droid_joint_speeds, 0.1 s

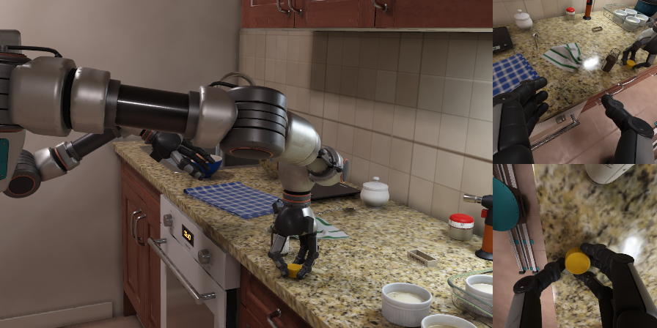R joints 84 36 -111 61 -82 67 -144, 648 -301 17, 0 0 -100, 98 -19 0, 32, tips 0 -21 144, 23 17 146, 0 29 146, -23 3 146. L joints 34 19 -23 98 -133 69 -106, 659 61 165, 57 -57 -59, -70 -71 0, 84, tips 0 52 145, 23 -50 146, 0 -50 146, -23 -50 147. Torso joints 815. Camera -191 -1120 511, 63 74 -22, 77 -64 3

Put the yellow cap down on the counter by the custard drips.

[0.00, 0.00, 0.00, 0.00, 0.00, 0.00, 0.00, 0.74, 0.000, 0.000, 0.000, 0.000, 0.000, 0.000, 0.000, 0.012, -0.009, 0.000, 0.000, 0.000, 0.00, 0.00, 0.00, 0.00, 0.00, 0.00, 0.00, 0.33, 0.000, 0.000, 0.000, 0.000, 0.000, 0.000, 0.000, 0.000, 0.000, 0.000, 0.000, 0.000, 0.000]
